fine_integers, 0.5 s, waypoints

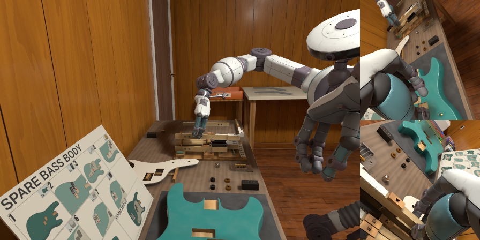R 696 -108 109, 29 6 -96, -8 100 4, 7, tips 21 43 153, 33 70 155, 9 71 154. L 382 498 264, 24 25 -94, -40 91 14, 20, tips 21 -38 153, 34 -78 154, 9 -78 155. Base. Camera 551 972 490, 19 -94 -28, -98 -19 -4
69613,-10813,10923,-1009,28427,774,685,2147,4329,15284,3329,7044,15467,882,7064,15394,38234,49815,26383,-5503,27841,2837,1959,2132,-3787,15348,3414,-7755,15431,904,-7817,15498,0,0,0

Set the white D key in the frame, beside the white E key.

69597,-10715,10377,-1020,28286,805,0,2333,5929,14760,3223,6245,15175,853,6375,15094,38190,49853,26382,-5504,27837,2824,2008,2131,-3796,15348,3434,-7726,15436,902,-7823,15495,1,17,1
